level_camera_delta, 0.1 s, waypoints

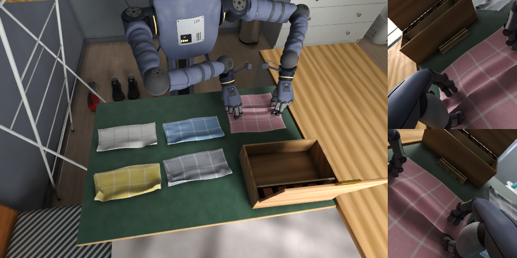R 191 785 655, 11 99 0, 26 -3 -97, 30, tips 16 28 123, 24 73 125, 7 74 124, -10 40 63, -21 39 57. L 374 784 675, -10 99 -2, -1 2 100, 37, tips 16 -22 124, 24 -75 126, 6 -73 125, -10 -40 65, -21 -39 58. Base. Camera 799, 0 82 58, 100 0 0

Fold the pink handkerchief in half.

R500504502501500501507t499492501i500498500m500498501r500501502l500500502 L500503501500500501492t500492499i499504499m500503500r500499500l500500500 B501500500
